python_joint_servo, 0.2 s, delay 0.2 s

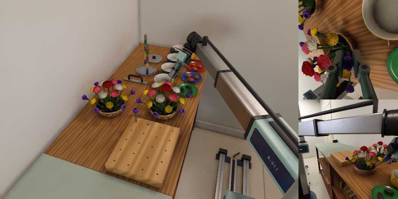R joints -29 90 259 259 40 -110 153, 772 554 94, -59 36 -72, 66 -31 -69, 16. Torso joints 653. Camera -258 335 773, 73 25 -64, 33 -94 1
arm.servo_j([-0.504, 1.568, 0.259, 0.259, 0.691, -1.919, 2.669])
arm.gripper.move(0.016)
torso.move(0.653)

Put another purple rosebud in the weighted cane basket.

arm.servo_j([-0.506, 1.564, 0.258, 0.258, 0.690, -1.915, 2.670])
arm.gripper.move(0.015)
